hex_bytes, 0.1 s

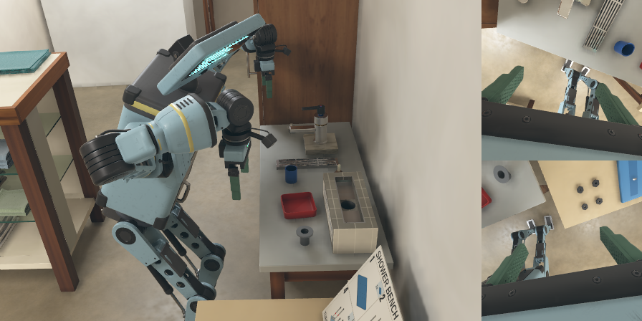R -50 727 1052, 0 100 0, -17 0 -98, 110. L 46 801 1768, 0 100 0, 10 0 -99, 110. Base. Camera 1087, -4 53 84, 100 7 0

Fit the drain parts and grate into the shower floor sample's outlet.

80080080080080080000080080080080080080000080D7D7800
